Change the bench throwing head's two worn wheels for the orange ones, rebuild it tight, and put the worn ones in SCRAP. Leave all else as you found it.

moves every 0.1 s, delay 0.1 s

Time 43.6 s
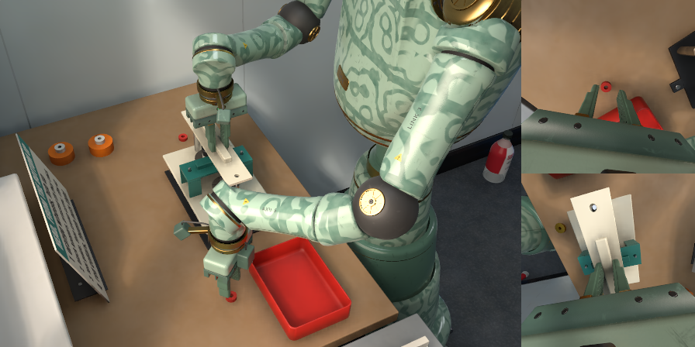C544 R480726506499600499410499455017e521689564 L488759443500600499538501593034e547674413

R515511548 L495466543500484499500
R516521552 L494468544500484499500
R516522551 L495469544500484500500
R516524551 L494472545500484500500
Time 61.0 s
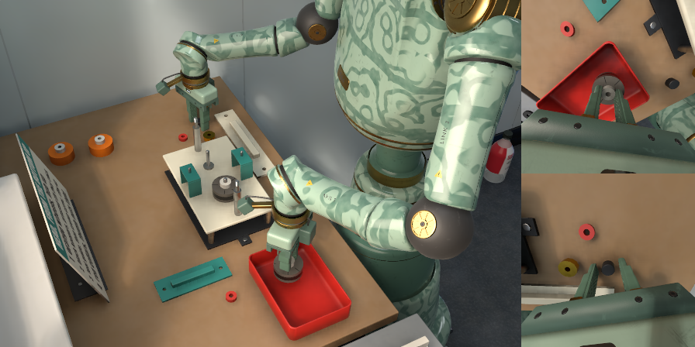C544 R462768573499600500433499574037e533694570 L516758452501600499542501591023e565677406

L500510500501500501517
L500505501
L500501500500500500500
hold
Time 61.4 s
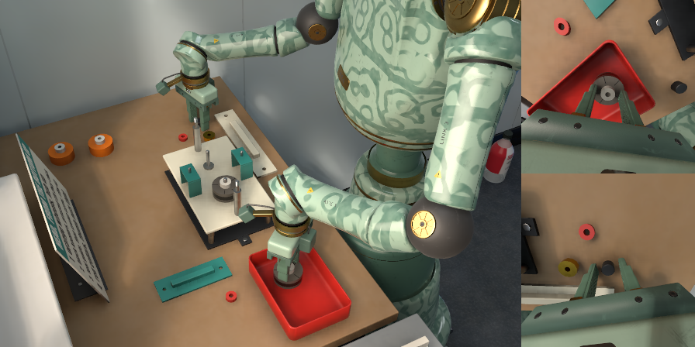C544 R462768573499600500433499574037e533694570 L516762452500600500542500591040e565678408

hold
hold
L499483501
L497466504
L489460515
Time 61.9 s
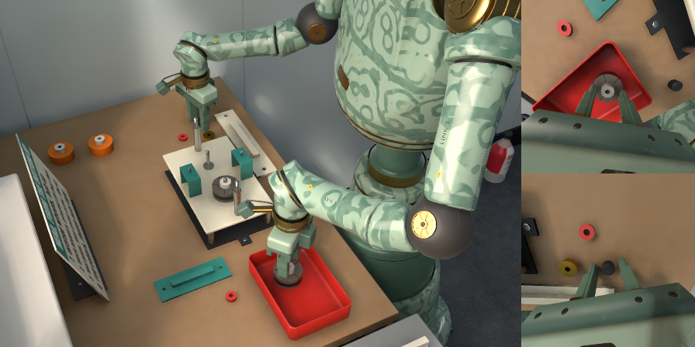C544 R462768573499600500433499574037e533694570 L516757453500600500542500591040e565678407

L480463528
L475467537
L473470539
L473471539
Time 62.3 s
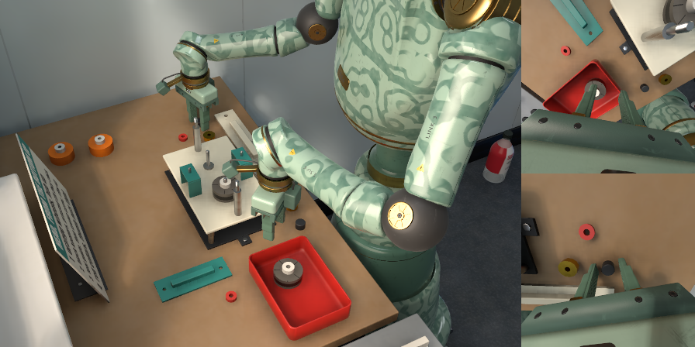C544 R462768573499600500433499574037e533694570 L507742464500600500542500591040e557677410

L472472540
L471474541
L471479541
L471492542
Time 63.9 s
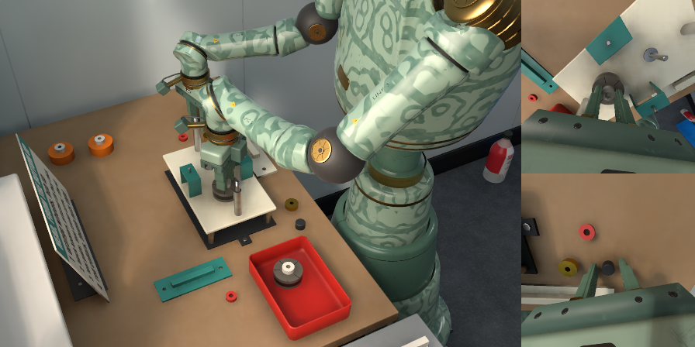C544 R462768573499600500433499574037e533694570 L484748497500600500542500591023e532679446

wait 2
L500485500
L501470500
L501456499
L503451496
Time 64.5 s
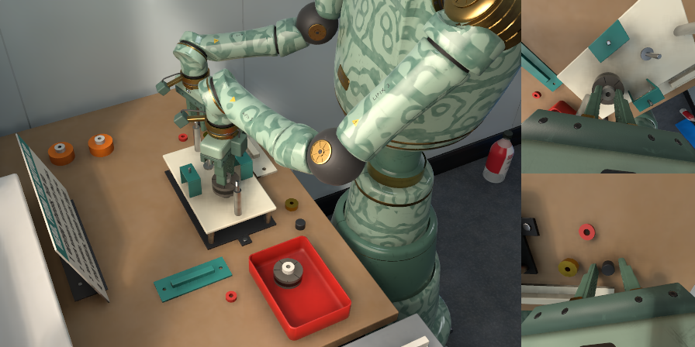C544 R462768573499600500433499574037e533694570 L484741497500600500542500591023e532678444

L510456484
L518467471
L524481461
L527493456
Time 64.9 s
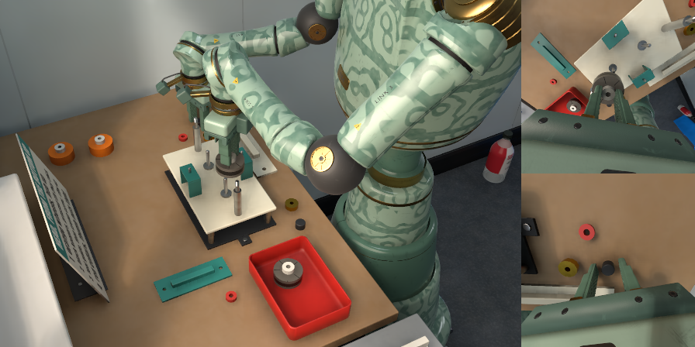C544 R462768573499600500433499574037e533694570 L488724491499600500542500591023e531674433

L528504455e532501459
L528511456
L528517456
L527520457
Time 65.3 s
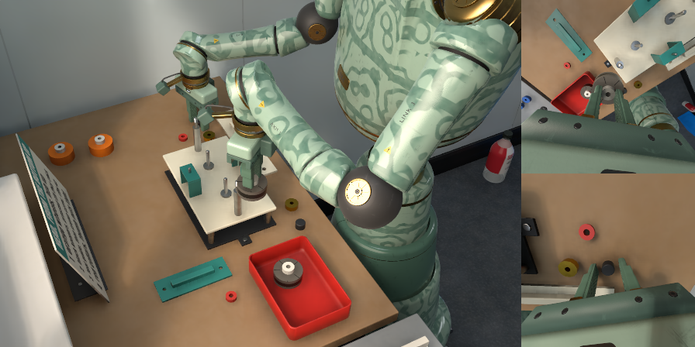C544 R462768573499600500433499574037e533694570 L500724473500600500542500591023e543674416

L527521458
L526521458
L526521458499500500500
L526521458
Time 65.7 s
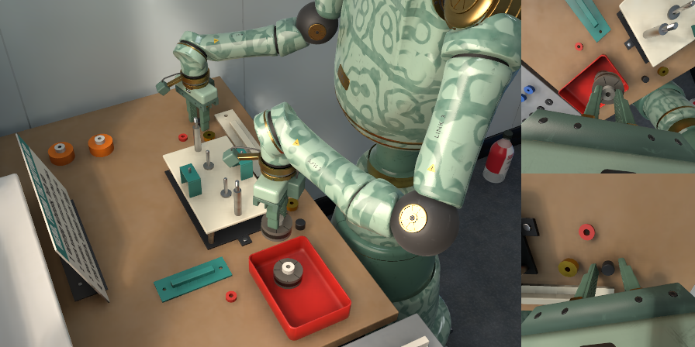C544 R462768573499600500433499574037e533694570 L511733455500600500542500591023e560672403

L526522459
L524524462
L518524472
L511521483
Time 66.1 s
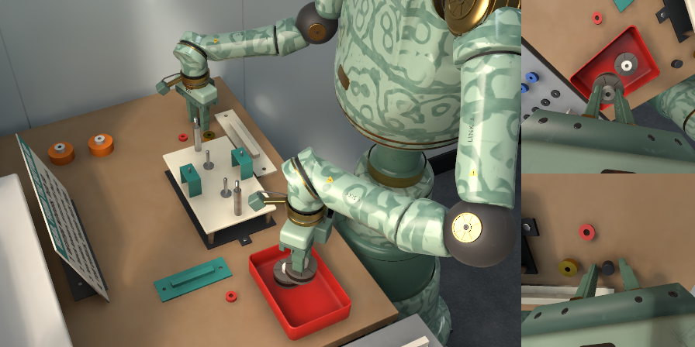C544 R462768573499600500433499574037e533694570 L522742438500600499542501591023e575666394

L505512492
L501504498
hold
hold
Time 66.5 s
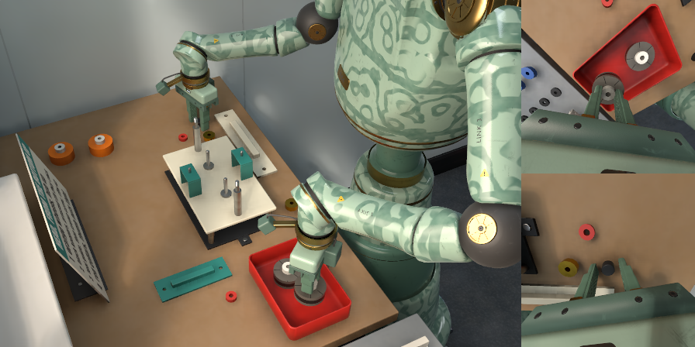C544 R462768573499600500433499574037e533694570 L525748433500600499542501591023e578665393

L499513502
L499527503
L500529503
L500522502
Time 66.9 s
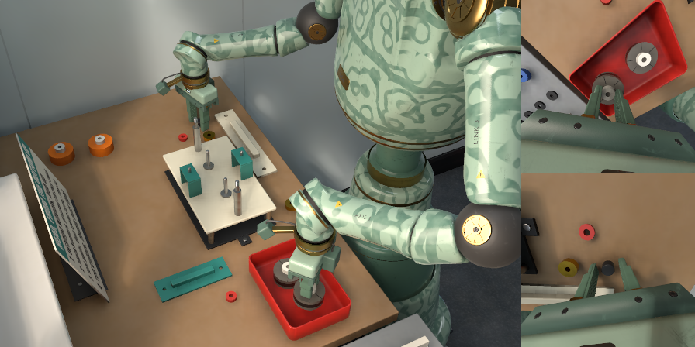C544 R462768573499600500433499574037e533694570 L525754434501600499542501591023e577668396

L500515501
L500510500500499500517
L500505500
L500501500500500500500
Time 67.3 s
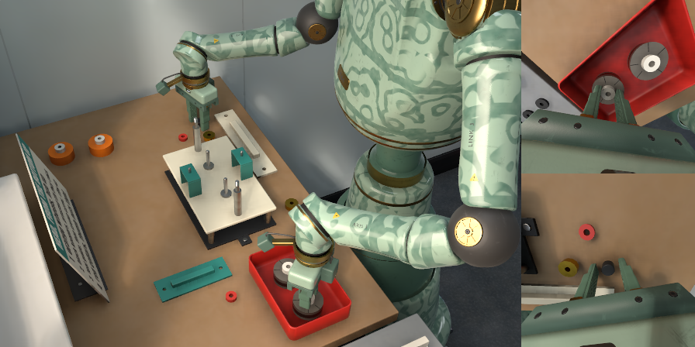C544 R462768573499600500433499574037e533694570 L525761434500600499542501591039e577671399

hold
hold
L500500500
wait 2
R500490500 L500491500
R499476501 L500484500
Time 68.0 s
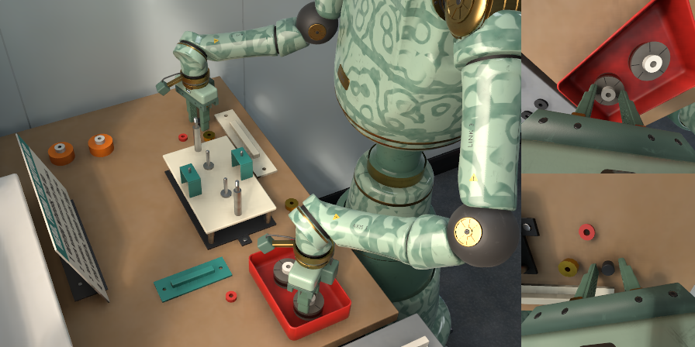C544 R463768573499600500433500574038e533694570 L525762434500600499542501591040e577672399

R492466508 L500482500
R487464514 L500486500
R482464517 L500492500
R482466517
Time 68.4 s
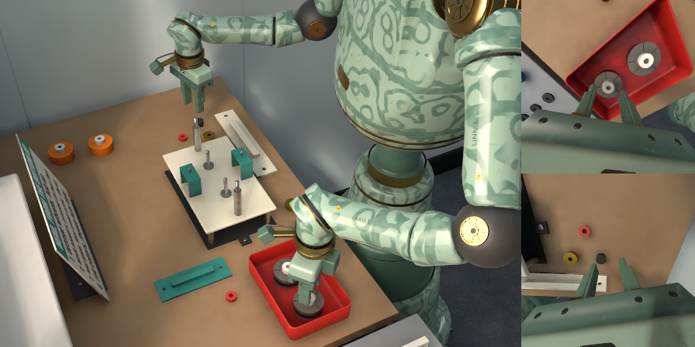C544 R459754576499600500433499574038e532694574 L525755434500600499542501591040e577669396

R486473514
R490480510
R496490505
R499497502
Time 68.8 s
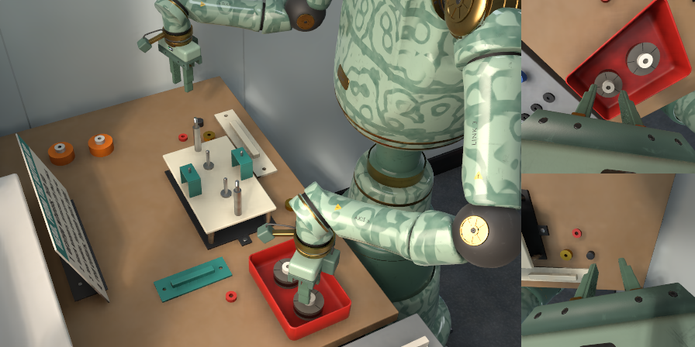C544 R453744582499600500433499574038e527692580 L525755434500600499542501591040e577668396

hold
L500499500
hold
B500499505
B499498513
B499496523
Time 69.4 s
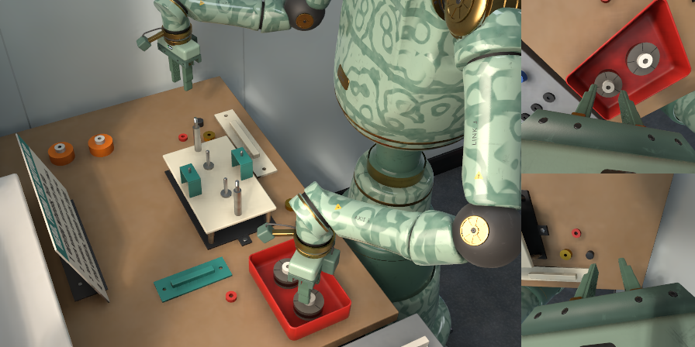C544 R453744581499600500432500574038e526692580 L525755434500600499541501591040e578668396

B499495533
B499493543
B499492550
B498490558
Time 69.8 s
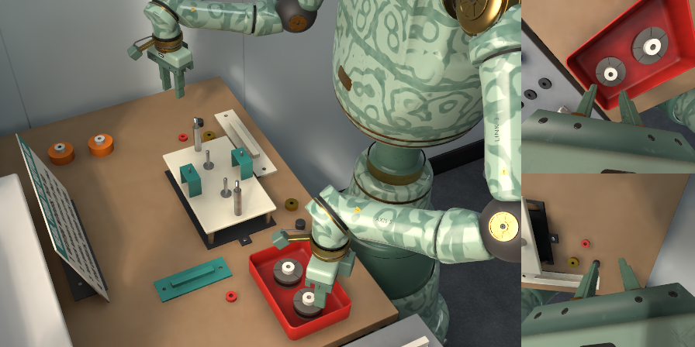C544 R448744572499600500426500567038e520692577 L533755432500600499533501594040e589668399

B498489565
B498488570
B498488575
B498487580
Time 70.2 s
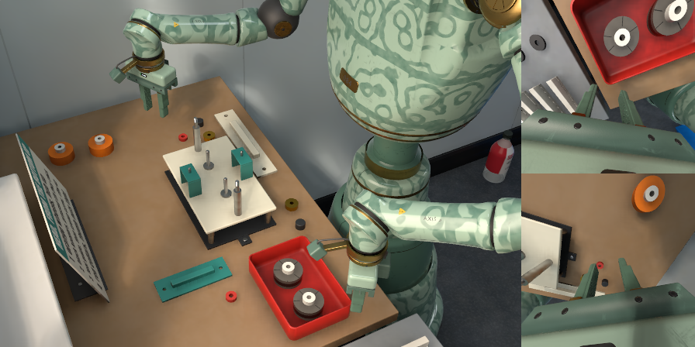C544 R439744552499600500415500552038e510692571 L549755430501600499515501599040e610668408

B498487582
B498486584
B498486583
B498486582
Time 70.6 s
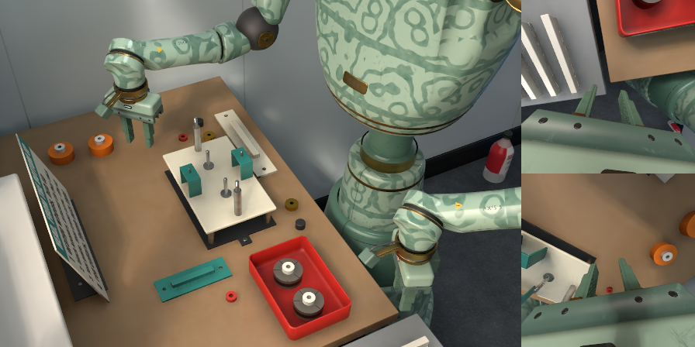C544 R435744524499600500405500531038e499692559 L570755431501600499491501600040e635668425

B498487580
B498487577
B498488573
B498489567
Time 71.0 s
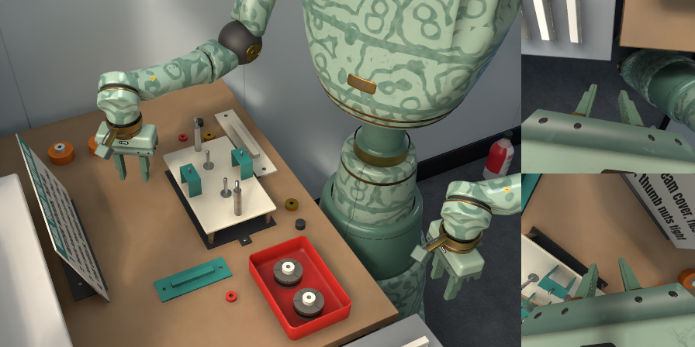C544 R436744496500600500400500507038e490691545 L590755438501600500468501595040e654668447

B498490561
B498491553
B499493545
B499494537
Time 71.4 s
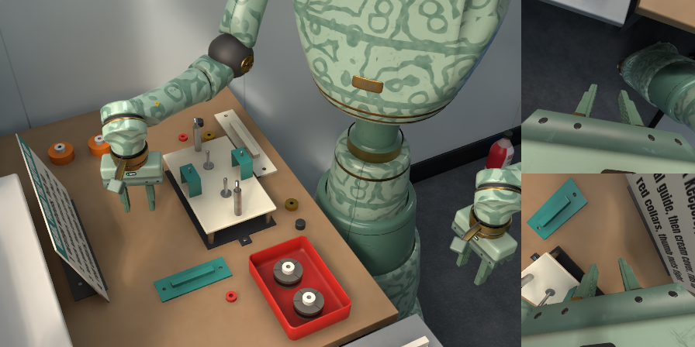C544 R442744475500600499401500489038e486692533 L604755446501600500451501587040e665668466

L500500500 B499495527
B499497517
B500499508
hold
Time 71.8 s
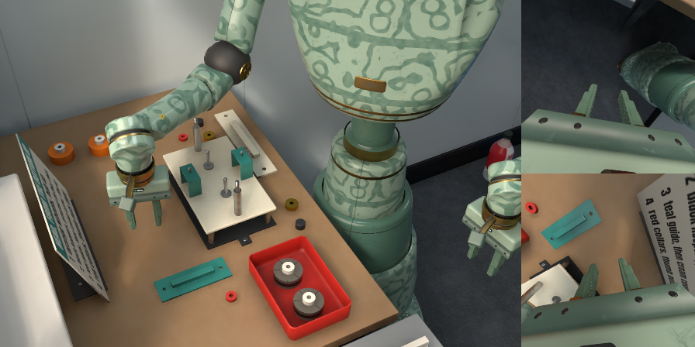C544 R446744466500600499402500481038e485692528 L610755451501600500444501583040e669668476

hold
hold
hold
R500502501 L500502501
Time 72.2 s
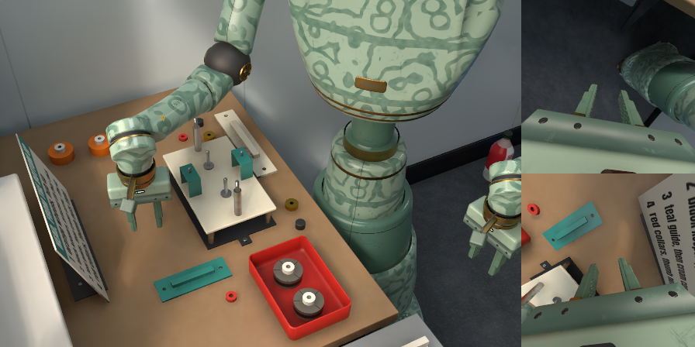C544 R446744466500600499402500480038e485692527 L610755451501600500444501583040e670668477

R500508500e509509494 L500508500e500509501
R500515500e515517489 L500515500e501517501
R501519500e515521489 L500518501e501521501
R500515500e512517490 L500515500e501517501
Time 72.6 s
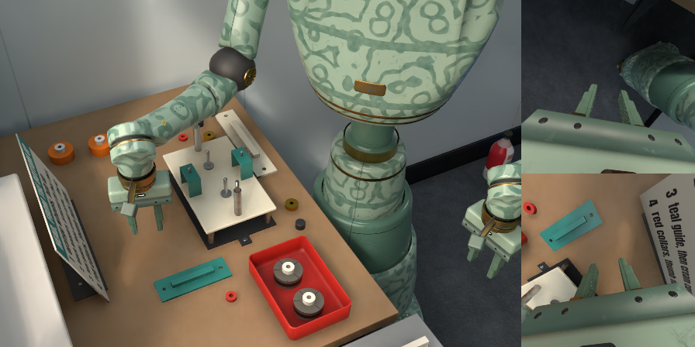C544 R446748466500600499402500480038e489695525 L610758451501600500444501583040e669672477

R500508500e511509491 L500508500e501510501
R500501500e507502494
Re503499497
hold
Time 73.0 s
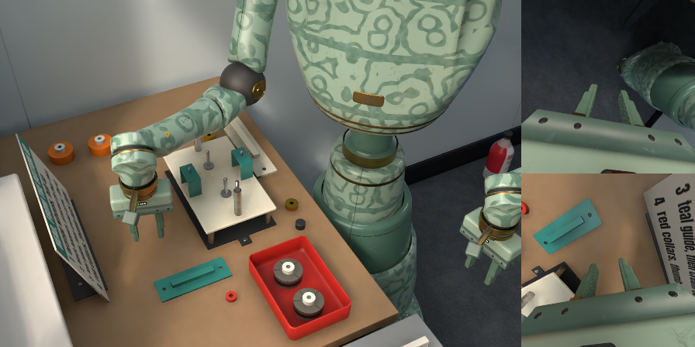C544 R446752466500600499402500480038e493700522 L610762451501600500444501583040e670677477

hold
R489496514500510500503 L500500500
R477491528500521500500
R468488538500528500500
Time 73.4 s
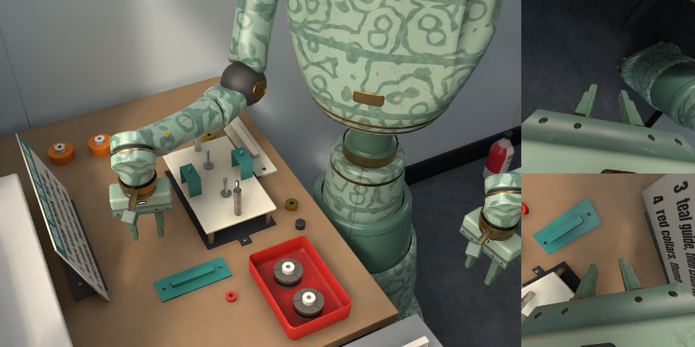C544 R445751468500600499401500485041e493700522 L610762451501600500444501583040e670677477

R465488541501531500500
R463487543501532500500
R464487542501533500500
R463489543501533500500
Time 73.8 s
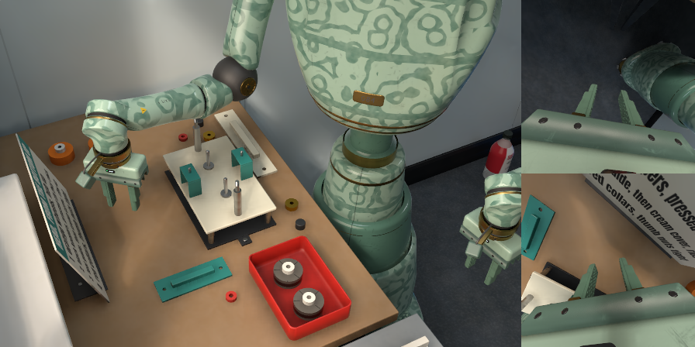C544 R431746484500600500404500528041e488700528 L610762451501600500444501583040e670677477

R463492544501533500500
R463496544501533500500
R463499544500533500500
R463501544500533500500
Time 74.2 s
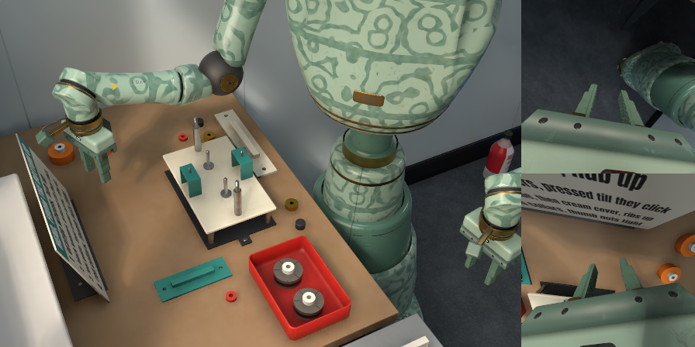C544 R415743502500600500429500570041e480699531 L610762451501600500444501583040e670677477

R463502544501533500500
R463507543501533500500
R464512543501532501500
R465516542502531501500
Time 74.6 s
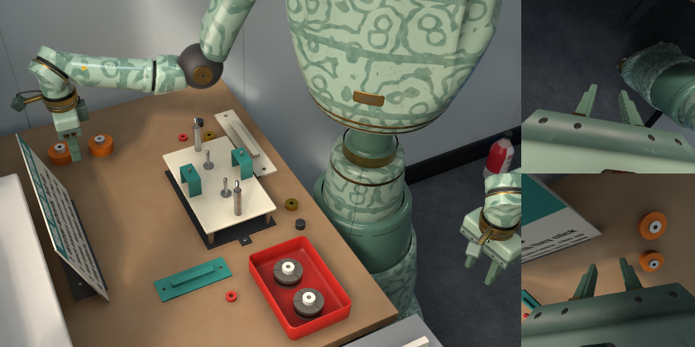C544 R399744521501600500470501596041e470695531 L610762451501600500444501583040e670677477

R466518539502530501500
R474521529501523501500
R484521518500514501500
R493513508
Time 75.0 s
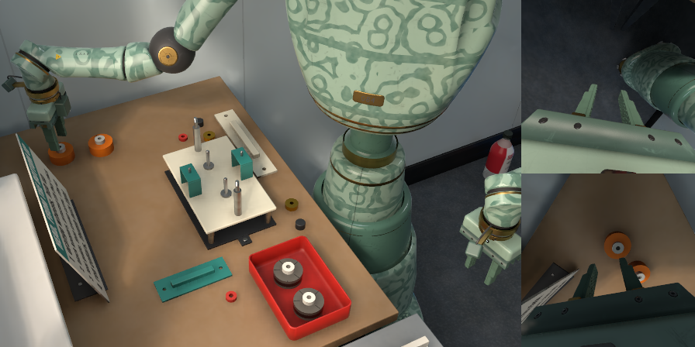C544 R385752537501600500512499599041e456687534 L610762451501600500444501583040e670677477

hold
R500500500501500501500
hold
hold
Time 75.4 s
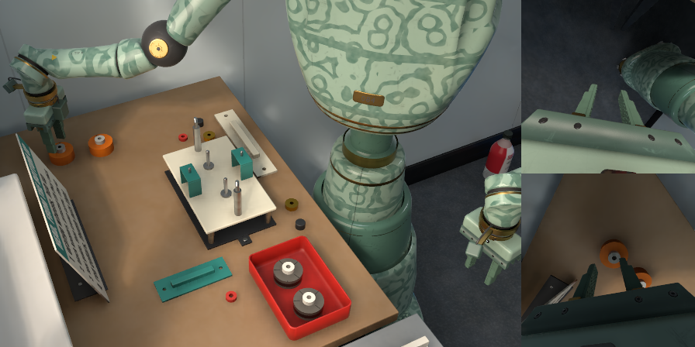C544 R384755539501600501517499599041e454685535 L610762451501600500444501583040e670677477

R500506506499500501500
R500513511
R500516510
R500514504
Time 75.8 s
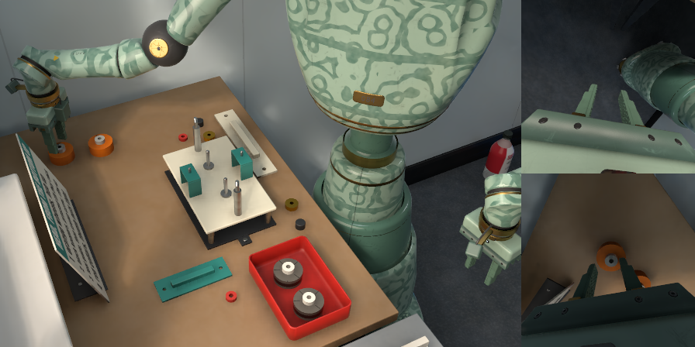C544 R384758541500600500517500598041e454685536 L610762451501600500444501583040e670677477

R500508500
hold
hold
R500500501500500501460
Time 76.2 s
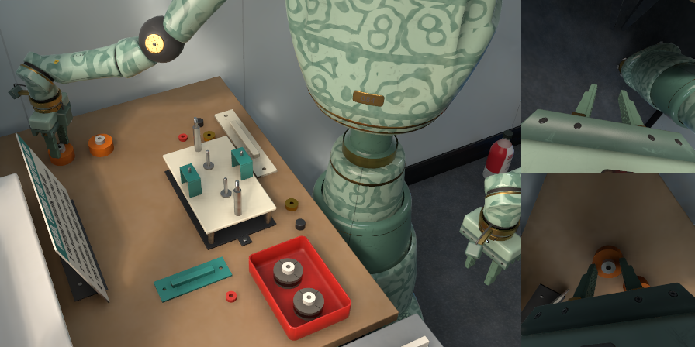C544 R384762542500600500517500598041e452684538 L610762451501600500444501583040e670677477

hold
hold
hold
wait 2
Re500501506
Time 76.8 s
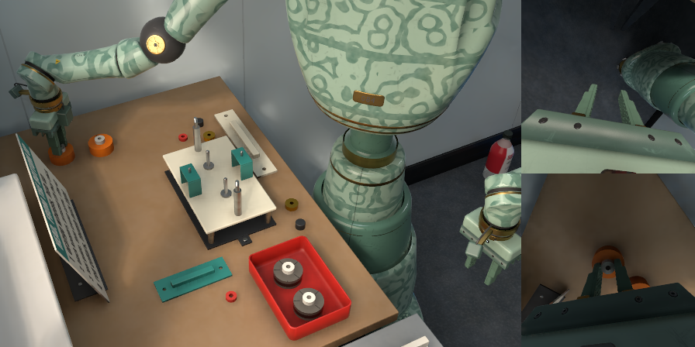C544 R383762542499600500517500598023e453684538 L610762451501600500444501583040e670677477

Re501503511
Re501503513
R500499500e501503514
R502494499e505506510
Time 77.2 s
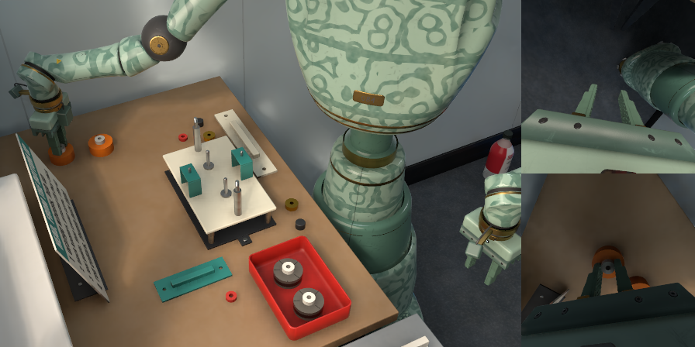C544 R384762542499600500517500598023e453685541 L610762451501600500444501583040e670677477

R507482498e514513504
R518474493
R532474486
R543478480500500499500
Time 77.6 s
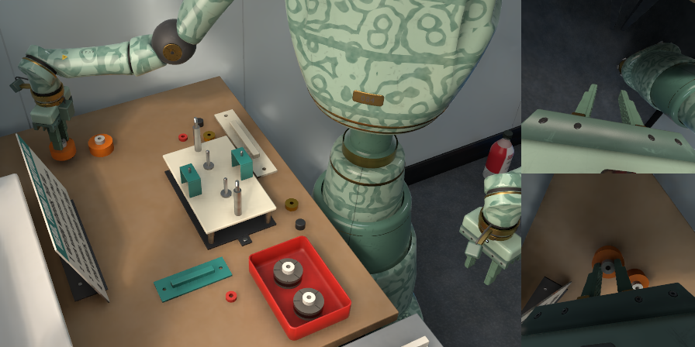C544 R387756540498600500517500598023e460691544 L610762451501600500444501583040e670677477

R548482478
R549484478e540518508
R549484478e537514510
R549484478e534511510
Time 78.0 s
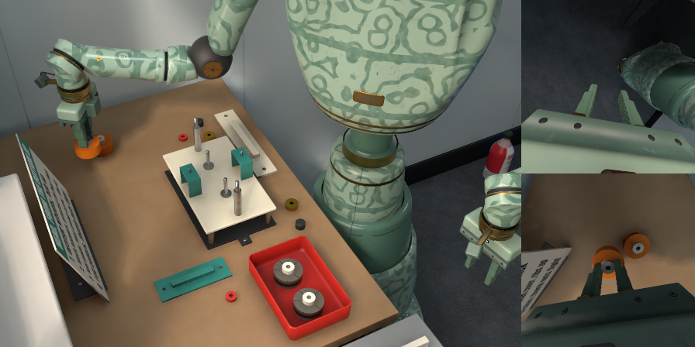C544 R406748532498600500517500599023e478700545 L610762451501600500444501583040e670677477

R548484478e532509510
R548484478e529506512
R548483478
R548483479
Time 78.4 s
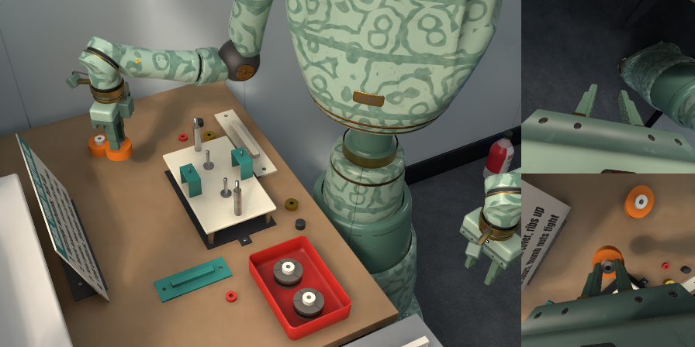C544 R426741522498600500517500599023e492704550 L610762451501600500444501583040e670677477

R548484479
R548485478
R547484477e502498521
R547486477e483495532
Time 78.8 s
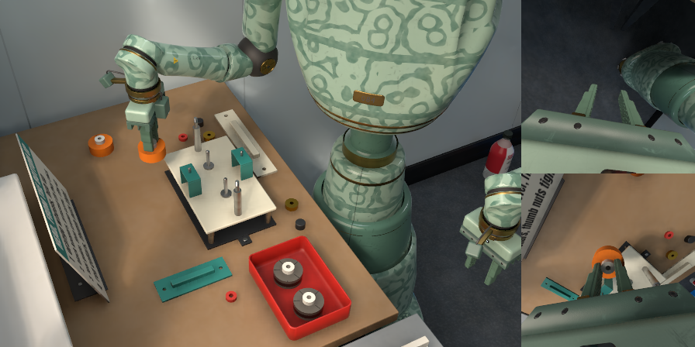C544 R446734513498600500517501599023e500705556 L610762451501600500444501583040e670677477

R549490478e474493531
R550494479e476493519
R550496477e481496505
R546501479e491499496
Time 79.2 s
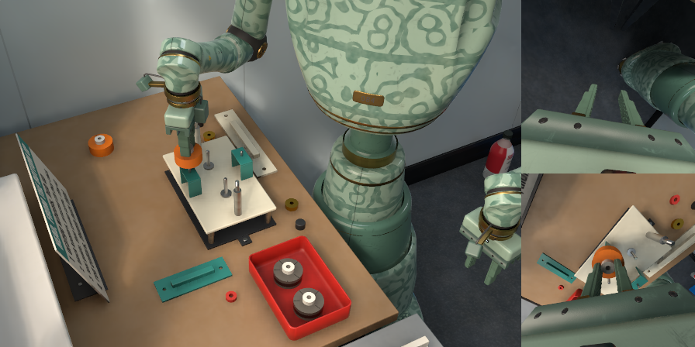C544 R467730504499600500517500599023e493702566 L610762451501600500444501583040e670677477

R538509482e510504491
R526513488e524505491
R513511494500500500500e524504494
R503507499e516502498
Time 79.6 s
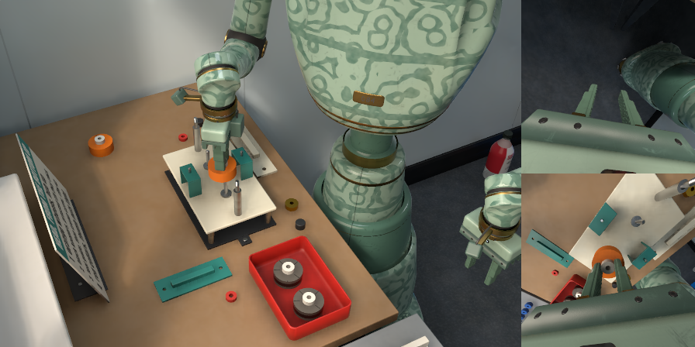C544 R483733497500600500517500599023e495703564 L610762451501600500444501583040e670677477

hold
R499501500
hold
hold
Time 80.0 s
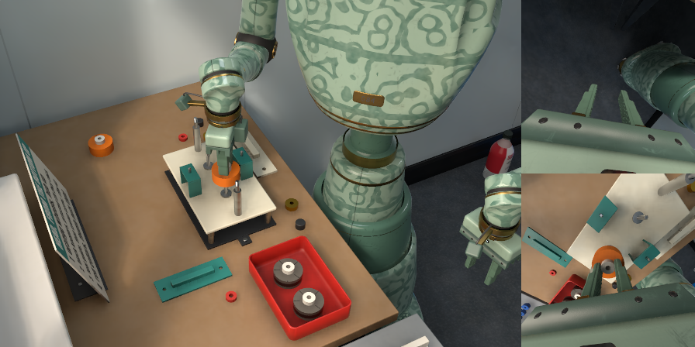C544 R484735496499600500517500599023e499704563 L610762451501600500444501583040e670677477

R499500502
R498502504499500501500
R499504504
R500504502
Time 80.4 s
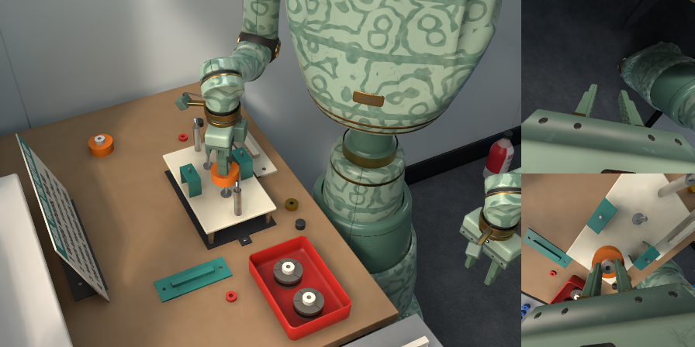C544 R484735497499600499517501599023e501704564 L610762451501600500444501583040e670677477

R500505501
R499505500
R500503500
hold
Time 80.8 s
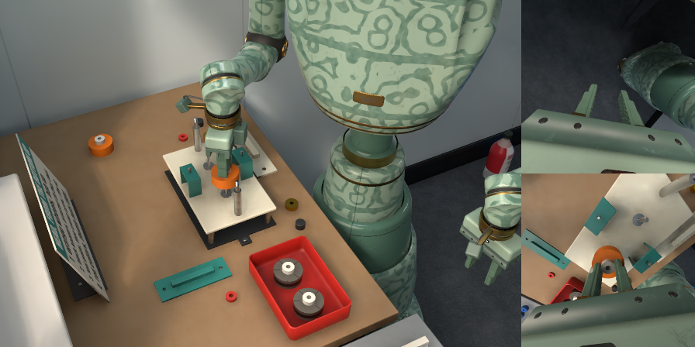C544 R484737498499600499517501599023e505704564 L610762451501600500444501583040e670677477

hold
R500512501
R500523501
R501524500
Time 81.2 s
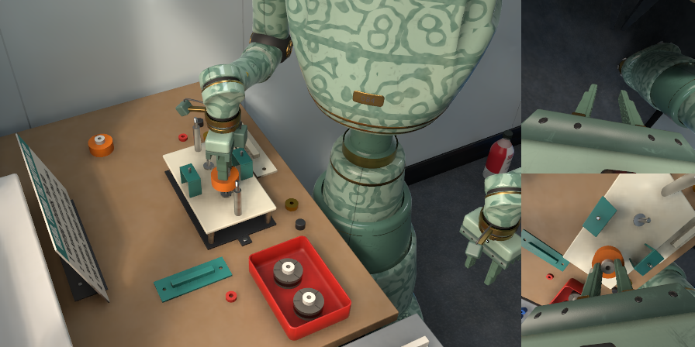C544 R484741498499600499517501599023e508704564 L610762451501600500444501583040e670677477

R501518500500500500517
R500510500
hold
hold
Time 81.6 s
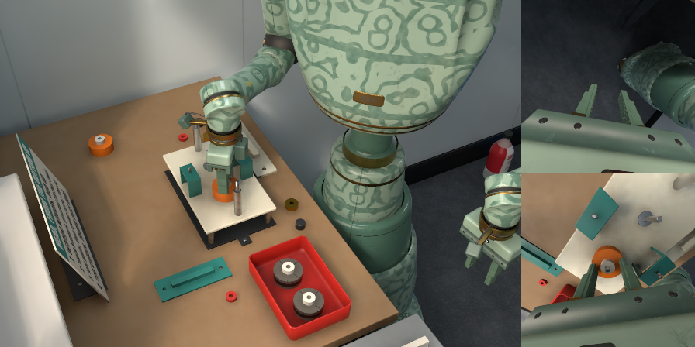C544 R484747498499600499517501599040e515703563 L610762451501600500444501583040e670677477

R500497501
R499483501
R495470503e470501506
R481472512e462499512
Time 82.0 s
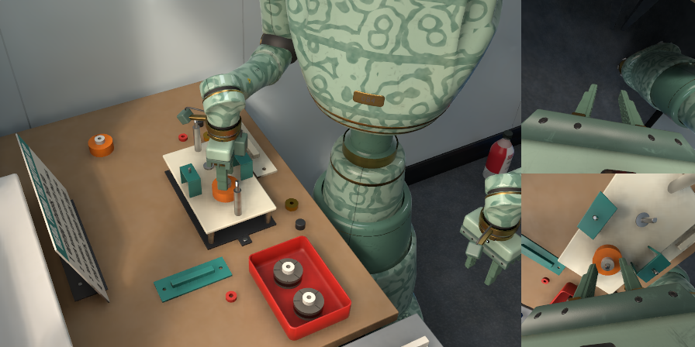C544 R484743498499600499517501599040e513704563 L610762451501600500444501583040e670677477

R466482522
R457491529
R455497530
R455503530
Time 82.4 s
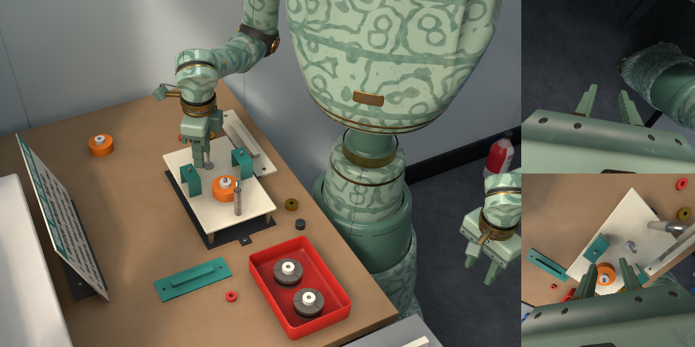C544 R469736507499600499517501599040e501703569 L610762451501600500444501583040e670677477

R456507530
R456509530e492497508
R456510530e490497506
R455511530e492499498
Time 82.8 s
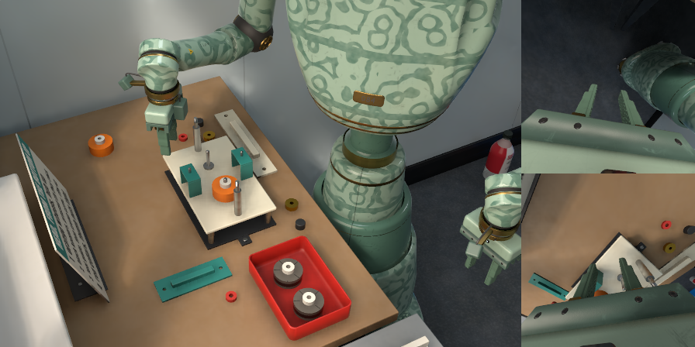C544 R450739519499600499517501599040e497701573 L610762451501600500444501583040e670677477

R456511530e496504487
R457511530e494505481
R457512530e490504478
R456512529e485503475
